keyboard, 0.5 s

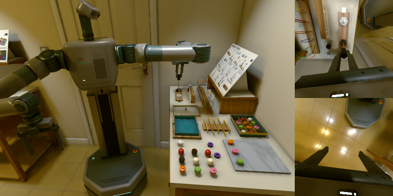R -516 557 602, 0 100 0, 98 0 18, 128. L 240 478 1335, -1 98 19, -100 0 -5, 25. Base. Camera 635, -3 45 89, 100 6 0

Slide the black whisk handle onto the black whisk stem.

L> f18 x25
